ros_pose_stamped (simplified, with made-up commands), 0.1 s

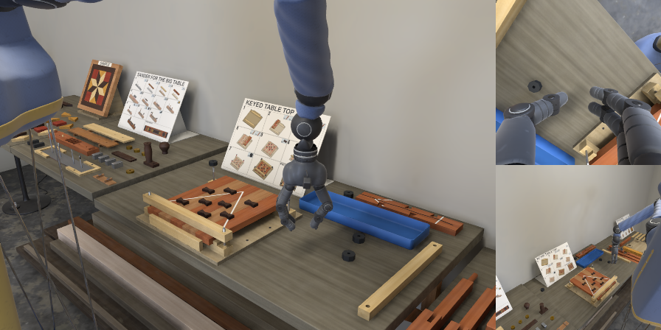R 307 -762 119, -2 1 -100, -23 97 1, 37, tips 0 -31 177, 15 29 178, -15 29 178. Base. Camera -776 -992 724, 88 31 -37, 32 -95 -2
pose: {position: {x: 0.3067, y: -0.7623, z: 0.1193}, orientation: {x: 0.115, y: -0.993, z: -0.005, w: 0.007}}
gripper: {position: 0.0373}
thumb: {thumb_x: 0.0000, thumb_y: -0.0307, thumb_z: 0.1767}
index: {index_x: 0.0152, index_y: 0.0292, index_z: 0.1778}
middle: {middle_x: -0.0152, middle_y: 0.0291, middle_z: 0.1778}
base: {forward: 0.0000, left: 0.0000, turn_left: 0.000}

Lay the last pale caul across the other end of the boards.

pose: {position: {x: 0.3021, y: -0.8225, z: 0.1105}, orientation: {x: 0.037, y: -0.999, z: -0.002, w: 0.006}}
gripper: {position: 0.0376}
thumb: {thumb_x: 0.0000, thumb_y: -0.0303, thumb_z: 0.1767}
index: {index_x: 0.0152, index_y: 0.0293, index_z: 0.1777}
middle: {middle_x: -0.0152, middle_y: 0.0292, middle_z: 0.1778}
